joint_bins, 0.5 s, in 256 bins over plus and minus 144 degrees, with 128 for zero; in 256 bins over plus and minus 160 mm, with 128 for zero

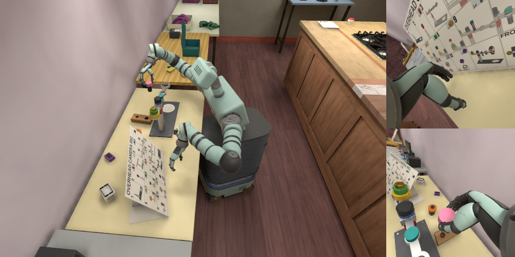R joints 96 88 -28 108 137 -94 80, 525 -203 1069, -10 49 -87, 98 20 0, 33, tips 12 17 105, 18 63 105, 4 63 105. L joints 106 93 -71 139 116 -126 151, 477 297 859, -6 5 -100, -77 -63 1, 59, tips 13 -3 105, 18 -75 105, 3 -75 106. Torso joints 79. Base. Camera 570 947 1762, -20 -68 -70, -96 28 -1

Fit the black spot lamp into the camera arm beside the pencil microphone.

122 143 133 141 133 137 130 60 128 128 128 128 128 128 128 128 128 128 128 128 128 128 128 128 188 128 128 128 128 128 128 128 128 128 128 128 128 128
